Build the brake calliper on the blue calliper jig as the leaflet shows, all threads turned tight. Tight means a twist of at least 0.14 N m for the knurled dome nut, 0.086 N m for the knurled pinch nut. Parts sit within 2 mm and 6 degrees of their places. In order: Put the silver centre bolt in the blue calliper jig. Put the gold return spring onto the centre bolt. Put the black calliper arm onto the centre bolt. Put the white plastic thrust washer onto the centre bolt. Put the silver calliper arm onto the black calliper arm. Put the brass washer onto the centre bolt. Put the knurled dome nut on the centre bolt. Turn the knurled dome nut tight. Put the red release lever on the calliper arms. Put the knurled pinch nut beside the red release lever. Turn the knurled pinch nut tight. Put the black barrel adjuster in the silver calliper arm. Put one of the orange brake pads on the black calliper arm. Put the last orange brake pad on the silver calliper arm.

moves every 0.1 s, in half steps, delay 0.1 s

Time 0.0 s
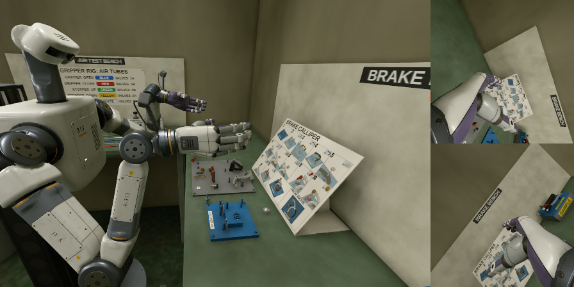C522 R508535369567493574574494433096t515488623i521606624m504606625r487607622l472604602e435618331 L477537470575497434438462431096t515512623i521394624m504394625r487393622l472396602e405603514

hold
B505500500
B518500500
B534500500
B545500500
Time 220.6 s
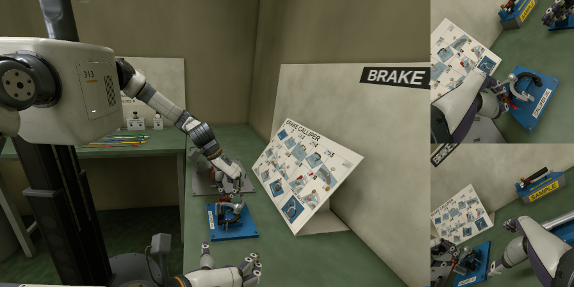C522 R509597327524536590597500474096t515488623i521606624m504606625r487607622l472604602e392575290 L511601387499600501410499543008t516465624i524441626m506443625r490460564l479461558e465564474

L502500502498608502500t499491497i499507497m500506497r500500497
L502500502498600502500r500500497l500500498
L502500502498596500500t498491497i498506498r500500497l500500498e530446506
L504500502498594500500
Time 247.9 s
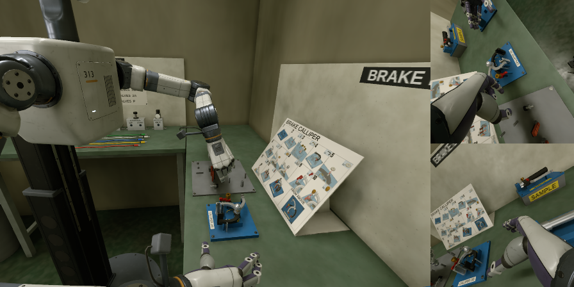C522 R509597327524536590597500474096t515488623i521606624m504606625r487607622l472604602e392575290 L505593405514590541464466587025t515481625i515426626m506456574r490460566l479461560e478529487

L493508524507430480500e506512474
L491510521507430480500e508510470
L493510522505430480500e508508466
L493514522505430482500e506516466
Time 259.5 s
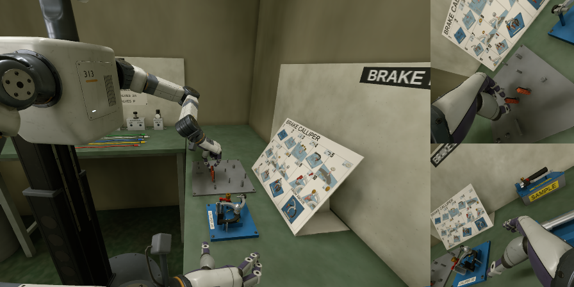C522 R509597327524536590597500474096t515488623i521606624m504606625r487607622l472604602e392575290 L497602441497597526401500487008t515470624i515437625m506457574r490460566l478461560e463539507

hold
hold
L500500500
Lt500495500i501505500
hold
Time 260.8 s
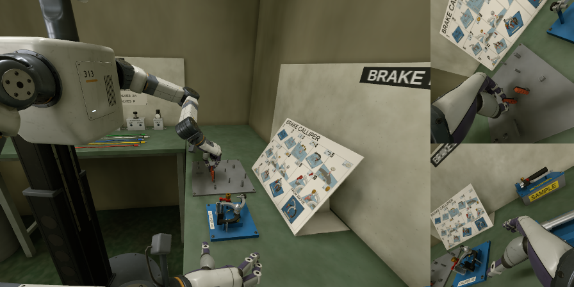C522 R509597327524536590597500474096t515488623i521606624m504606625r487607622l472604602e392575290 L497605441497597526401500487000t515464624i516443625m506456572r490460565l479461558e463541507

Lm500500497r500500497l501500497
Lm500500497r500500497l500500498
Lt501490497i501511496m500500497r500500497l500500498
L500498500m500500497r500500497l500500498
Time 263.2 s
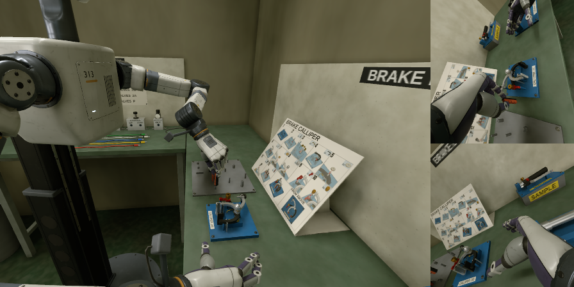C522 R509597327524536590597500474096t515488623i521606624m504606625r487607622l472604602e392575290 L501587397519596519432499574000t515464624i516443625m506455563r490457556l478458551e478529488

L506496432498538500500
L506496434500538500500
L506496438500536500500
L505496442498532500500e512484461
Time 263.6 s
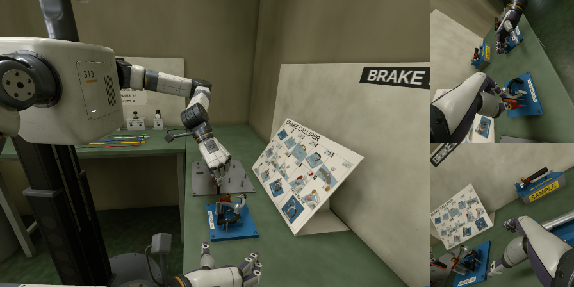C522 R509597327524536590597500474096t515488623i521606624m504606625r487607622l472604602e392575290 L503586381524596512458499591000t515464624i516443625m506455563r490457556l478458551e481527480

L505498448498530502500e512480461
L505500456498526500500
L504502464500522500500
L502506472500518500500
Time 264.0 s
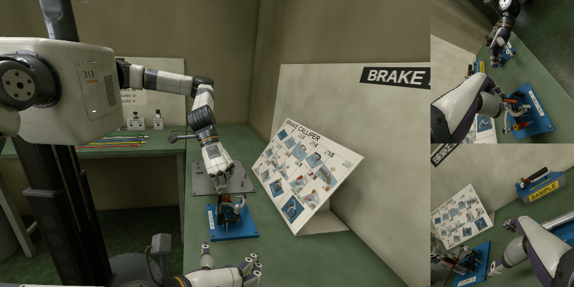C522 R509597327524536590597500474096t515488623i521606624m504606625r487607622l472604602e392575290 L504586370525597506478499597000t515464624i516443625m506455563r490457556l478458551e484523472

L501512482500514500500
L501514490498510500500
L500510496
hold
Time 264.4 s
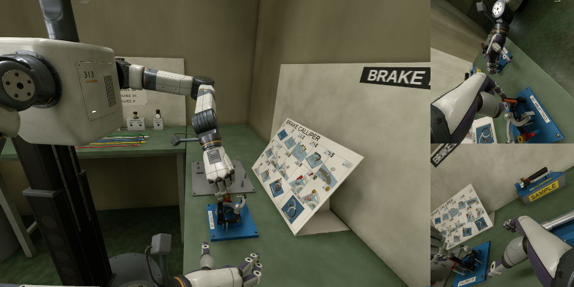C522 R509597327524536590597500474096t515488623i521606624m504606625r487607622l472604602e392575290 L504588366526597504488499599000t515464624i516443625m506455563r490457556l478458551e484524469

hold
hold
L500502500500502500500
L500504500500504500500
L502508500
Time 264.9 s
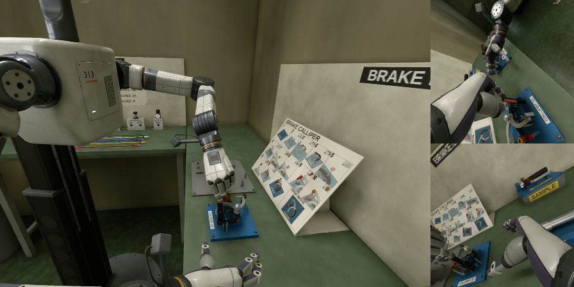C522 R509597327524536590597500474096t515488623i521606624m504606625r487607622l472604602e392575290 L504589366526597503490500599000t515464624i516443625m506455563r490457556l478458551e484524469

L500510500
L500512500
L500512500
L500512500
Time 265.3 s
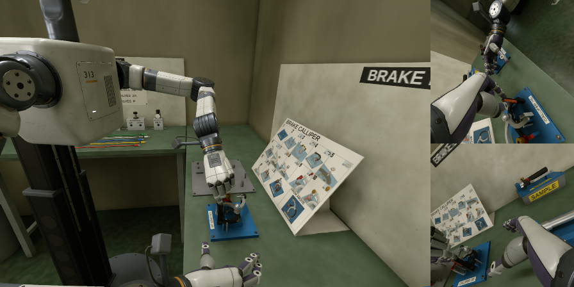C522 R509597327524536590597500474096t515488623i521606624m504606625r487607622l472604602e392575290 L505591366526597503490500600000t515464624i516443625m506455563r490457556l478458551e484525469

L500510500
L500510500
L500510500
L498512500
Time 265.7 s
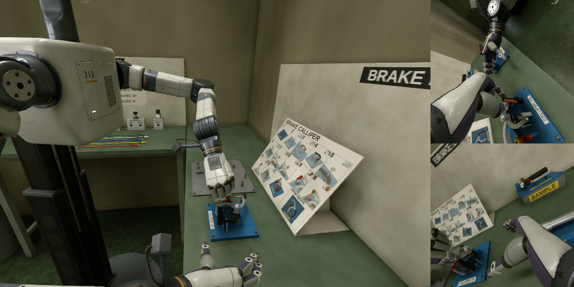C522 R509597327524536590597500474096t515488623i521606624m504606625r487607622l472604602e392575290 L505593366526597503490500600000t515464624i516443625m506455563r490457556l478458551e484526468

L500512500
L500512500
L500510500
L500510500
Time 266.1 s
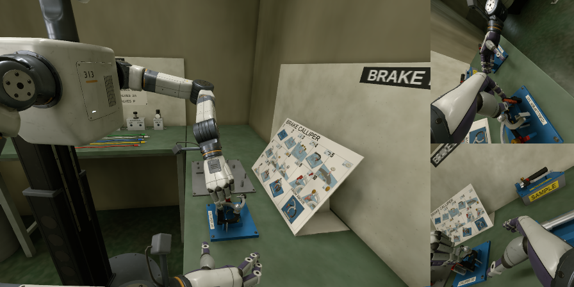C522 R509597327524536590597500474096t515488623i521606624m504606625r487607622l472604602e392575290 L504595366526597503490500600000t515464624i516443625m506455563r490457556l478458551e484528468

L500510500
L500510500
L500512500
L500512500
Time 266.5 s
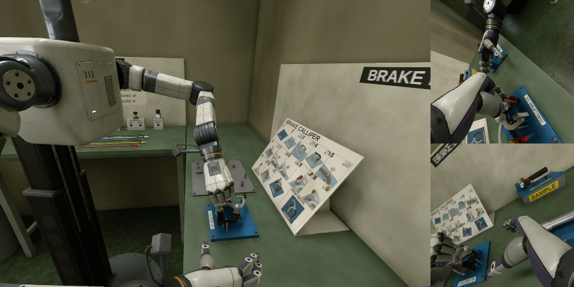C522 R509597327524536590597500474096t515488623i521606624m504606625r487607622l472604602e392575290 L504597366526597503490500600000t515464624i516443625m506455563r490457556l478458551e483529468

L500510500
L500510500
L500510500
L500508500
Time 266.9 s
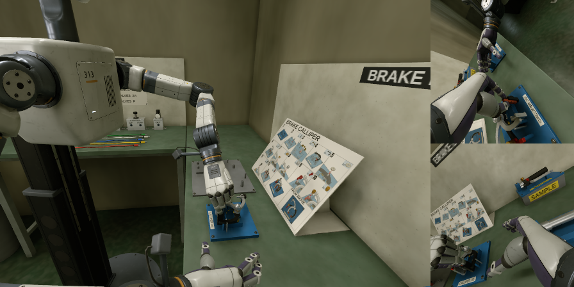C522 R509597327524536590597500474096t515488623i521606624m504606625r487607622l472604602e392575290 L504600366526597503490500600000t515464624i516443625m506455563r490457556l478458551e483531468

L500504500
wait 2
Lt501495498i501505498
Lt500501500i500501500
Lt500502500i500498500
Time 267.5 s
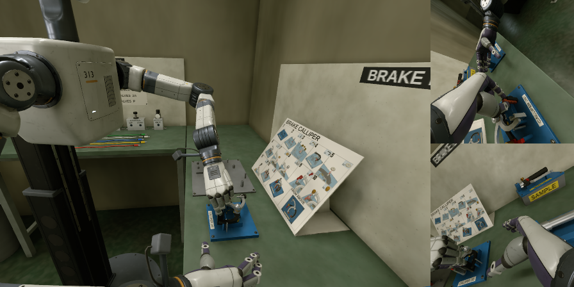C522 R509597327524536590597500474096t515488623i521606624m504606625r487607622l472604602e392575290 L504600366526597502490500600001t515464624i516443625m506455563r490457556l478458551e483531468

Lt500504500i499496500
hold
Lt500502500
hold
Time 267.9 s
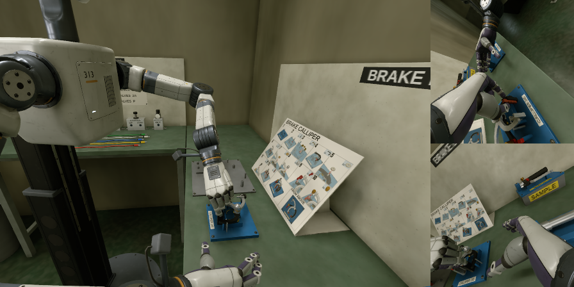C522 R509597327524536590597500474096t515488623i521606624m504606625r487607622l472604602e392575290 L504600366526597503490500600007t515468624i515439625m506455563r490457556l478458551e483531468

hold
L500494500
L500482500
L500470500m500500502r500501502l500501501
L500460500m500501505r500501504e506470504
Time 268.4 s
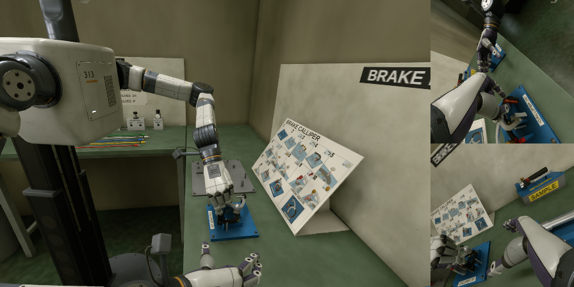C522 R509597327524536590597500474096t515488623i521606624m504606625r487607622l472604602e392575290 L504598366526597502490500600007t515469624i515439625m506455563r490457556l478458551e483531468

L500464500i500499500m500503506r500501503l501502505
Lm500500505r500501506l501501504
Lm500499504r500500504
L500500500m500499504r500500504l500500502
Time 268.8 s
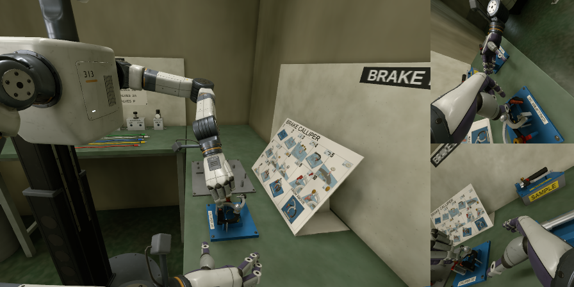C522 R509597327524536590597500474096t515488623i521606624m504606625r487607622l472604602e392575290 L504593366526597503490500600007t515469624i515437625m506457569r490459562l479460556e484526469

Lm500500502r500500502
L500498500500502500500t500502500i500499500m500500502r500500502l500500502
L500492506500508500500m500500502l500500502
L499486514498514498500t500501500r500501501
L498486526496520498500m500500502r500501501
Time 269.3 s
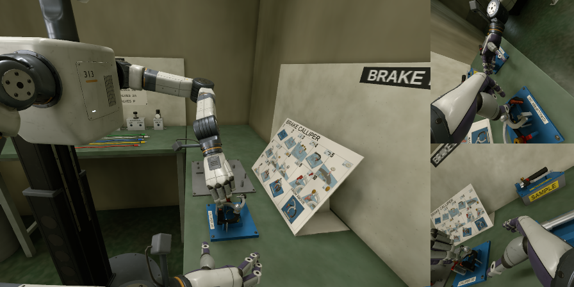C522 R509597327524536590597500474096t515488623i521606624m504606625r487607622l472604602e392575290 L504592366526597502493500600009t515470624i516437625m506456573r490459565l478461558e484525469

L496492540496526496500l501500501
L495498552496532496500
L495504558496536496500
L496506562496538496500
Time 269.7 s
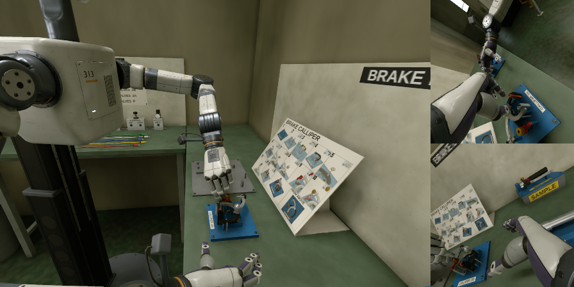C522 R509597327524536590597500474096t515488623i521606624m504606625r487607622l472604602e392575290 L504590373528596495510502600009t515470624i516436625m506456574r490460566l479461559e483522477

L496504562494540496500
L494504562494540496500
L494506562494540496500
L494508562496540496500e473524548
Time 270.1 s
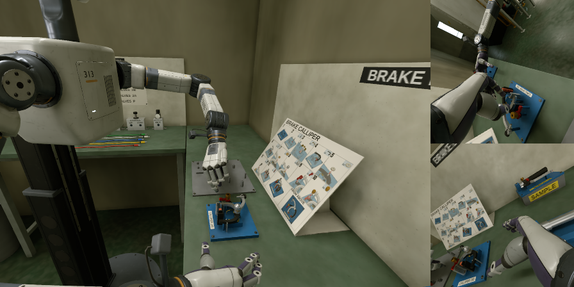C522 R509597327524536590597500474096t515488623i521606624m504606625r487607622l472604602e392575290 L503591385529594484535505593009t515470624i516436625m506456574r490460566l479461559e479523490

L496506562496540496500
L496504560494540494500
L496506560494540494500
L496506562494540494500
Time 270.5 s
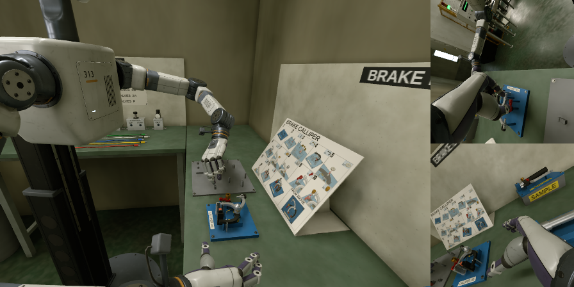C522 R509597327524536590597500474096t515488623i521606624m504606625r487607622l472604602e392575290 L502592397526593473559506580009t515470624i516436625m506456574r490460566l479461559e473528499

L496506562496540496500
L496506562496540496500
L496506560494540496500e489502515
L498504560494540496500
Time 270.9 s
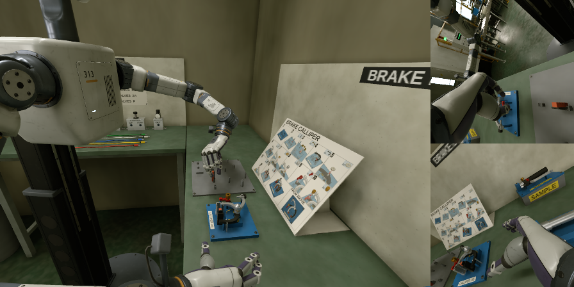C522 R509597327524536590597500474096t515488623i521606624m504606625r487607622l472604602e392575290 L500593409521591463579506561009t515470624i516436625m506456574r490460566l479461559e468532504

L498504560496540496500
L497506556496536496500
L497506552496534496500
L497508546496530496500
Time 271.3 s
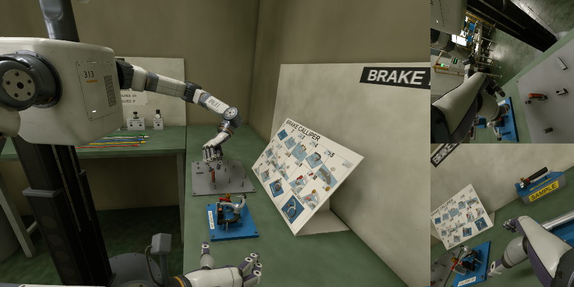C522 R509597327524536590597500474096t515488623i521606624m504606625r487607622l472604602e392575290 L499594419514589456592506540009t515470624i516436625m506456574r490460566l479461559e466532507

L498506540498528496500
L498508532498522496500e502494500
L500508526498520498500
L501514518498514498500
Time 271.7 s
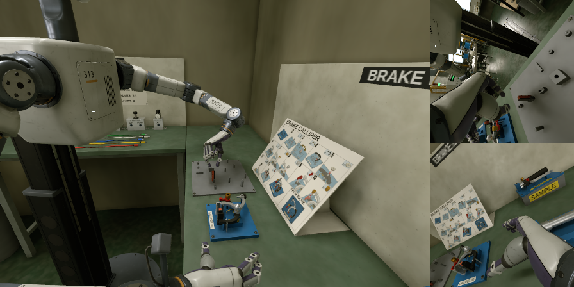C522 R509597327524536590597500474096t515488623i521606624m504606625r487607622l472604602e392575290 L499595429506587451598503519009t515470624i516436625m506456574r490460566l479461559e466532508

L499516510500510498500
L500512504500506500500
hold
hold
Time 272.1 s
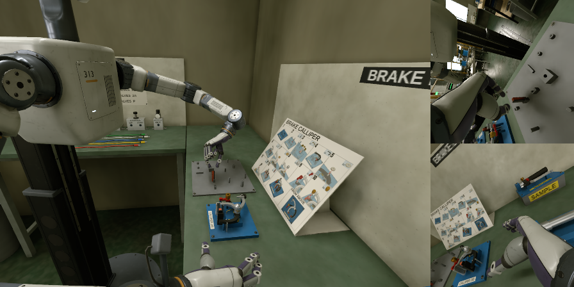C522 R509597327524536590597500474096t515488623i521606624m504606625r487607622l472604602e392575290 L498598431503586450599503511009t515470624i516436625m506456574r490460566l479461559e466533507

hold
L500510500500496498500
L498520500500494496500
L498528500502492496500
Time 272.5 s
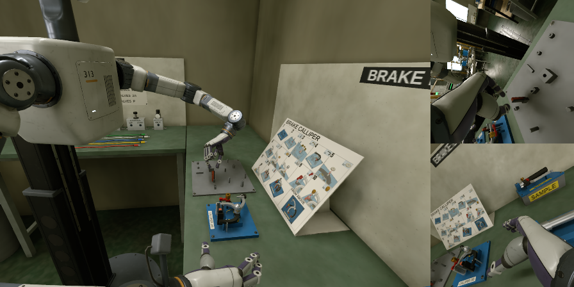C522 R509597327524536590597500474096t515488623i521606624m504606625r487607622l472604602e392575290 L498598431503586450599503511009t515470624i516436625m506456574r490460566l479461559e466533507

L498528500502494496500
L500524500
L500520500
hold
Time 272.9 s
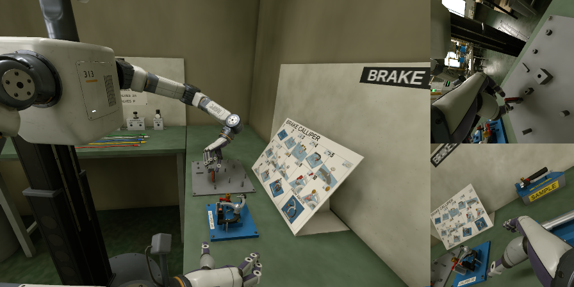C522 R509597327524536590597500474096t515488623i521606624m504606625r487607622l472604602e392575290 L498604431507587451599500515009t515470624i516436625m506456574r490460566l479461559e465535508

hold
hold
Lt500495500i500505500
hold
Li500505500
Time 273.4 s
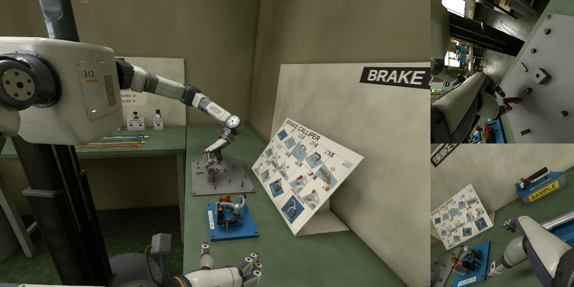C522 R509597327524536590597500474096t515488623i521606624m504606625r487607622l472604602e392575290 L498605431507587451599500515008t515469624i516437626m506456574r490460566l479461559e465536507

Lt500496500i501506500
Lt500496500i501506500
Lt500498499i500503499
Lt501494498i501506497m500500498r500500499l500500499
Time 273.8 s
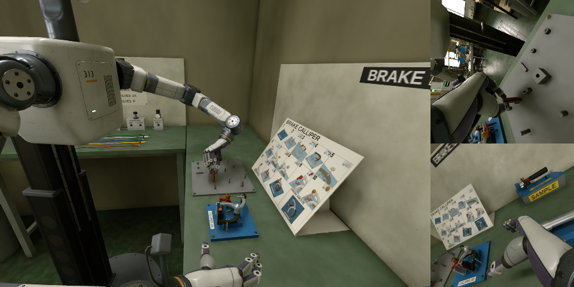C522 R509597327524536590597500474096t515488623i521606624m504606625r487607622l472604602e392575290 L498605431507587451599500515001t515465625i516443627m506456574r490460566l479461559e465536507

Lt501489496i502510496m500500497r500500497l500500497
Lm500500497
Li502510497m500500497r500500497
Lm500500497r500500497l501500498
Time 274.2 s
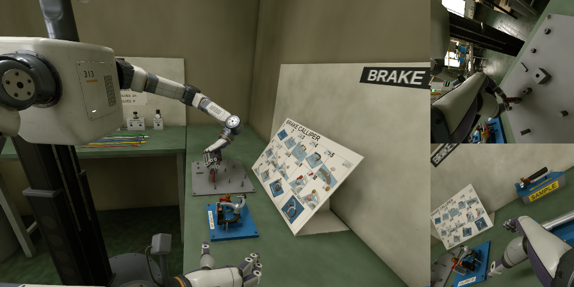C522 R509597327524536590597500474096t515488623i521606624m504606625r487607622l472604602e392575290 L498605431507587451599500515000t515464624i516443626m506456572r490460563l479460557e465536507

Lm500500497l501499498
Lm500500497r500500497l501499498
L500498500m500500497r500500497l500500498
L500482500
L500464498500496500500t501490497m500500497r500499497l500500498e499482510
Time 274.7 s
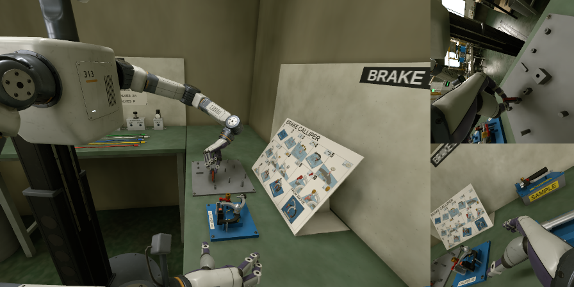C522 R509597327524536590597500474096t515488623i521606624m504606625r487607622l472604602e392575290 L498605431507587451599500515000t515464624i517443626m507456567r490460560l479460554e465536507

L501458488500488500500e497478514
L499466476500476500500e495484514
L500474462498468500500m500499498r499499499l500499499e491494514
L501482452498462500500e493496510
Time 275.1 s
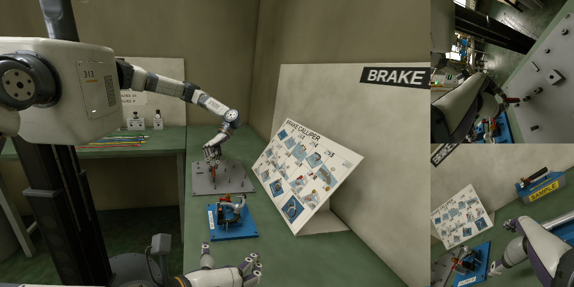C522 R509597327524536590597500474096t515488623i521606624m504606625r487607622l472604602e392575290 L499597428513587452597500526000t515464624i517443626m507456564r491459557l479460552e464533510

L501488448500460500500
L501488446500460500500t502490497r500498499l500499499
L501486444498460500500
L501488444498460500500
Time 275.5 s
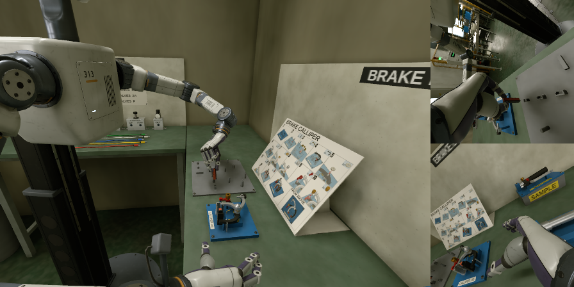C522 R509597327524536590597500474096t515488623i521606624m504606625r487607622l472604602e392575290 L499595418525587457586500551000t515464624i517443626m507455563r490457556l478458551e464532511

L501488444498460500500
L503488446500460500500e513484491
L503488446500460500500e519478485
L503488444500458500500
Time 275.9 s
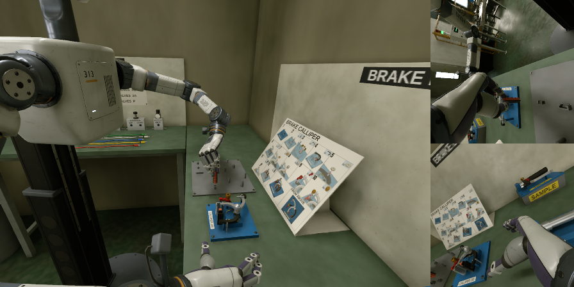C522 R509597327524536590597500474096t515488623i521606624m504606625r487607622l472604602e392575290 L500593408535587464571500570000t516464624i517443626m507455563r490457556l478458551e465531509

L501490444500458500500
L501488444500460500500
L501488444500460500500
L501488444498460500500
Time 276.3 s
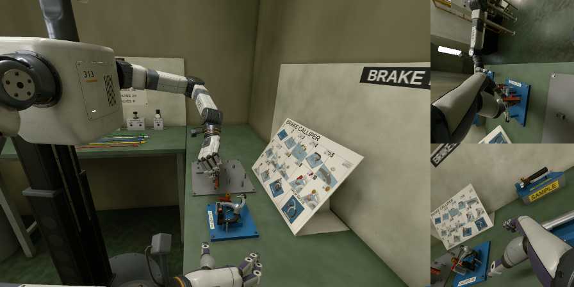C522 R509597327524536590597500474096t515488623i521606624m504606625r487607622l472604602e392575290 L501590396544587477546500589000t516464624i517443626m507455563r490457556l478458551e470526504

L501488444498460500500
L503488444500458500500
L505488446500460498500
L505490450498462498500
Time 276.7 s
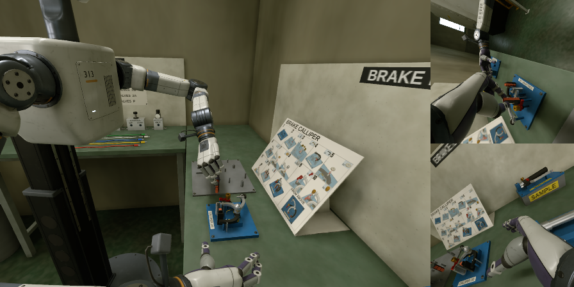C522 R509597327524536590597500474096t515488623i521606624m504606625r487607622l472604602e392575290 L502588386548587490520500598000t516464624i517443626m507455563r490457556l478458551e475529495

L505492456498466500500
L502494462500470500500
L502498470500476498500
L501502476500480498500
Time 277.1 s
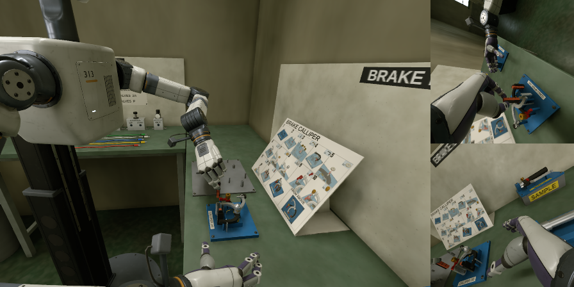C522 R509597327524536590597500474096t515488623i521606624m504606625r487607622l472604602e392575290 L503586378550587500498500600000t516464624i517443626m507455563r490457556l478458551e477537485

L503508484500484500500
L501512490500490500500
L500510496500494500500
hold
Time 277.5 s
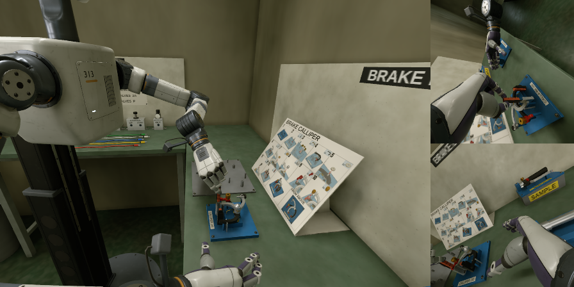C522 R509597327524536590597500474096t515488623i521606624m504606625r487607622l472604602e392575290 L503588375550587505489501599000t516464624i517443626m507455563r490457556l478458551e477541479

hold
hold
L500502500498500498500
L502504500496502498500
L502506502494502498500
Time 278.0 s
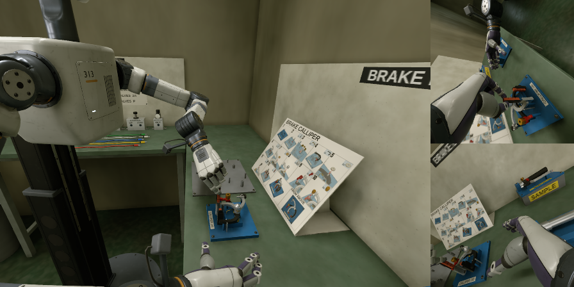C522 R509597327524536590597500474096t515488623i521606624m504606625r487607622l472604602e392575290 L503588375550586505488501599000t516464624i517443626m507455563r490457556l478458551e477542478

L502506502492502498500
L502508502t503490497
L502510500496500500500
L500512500
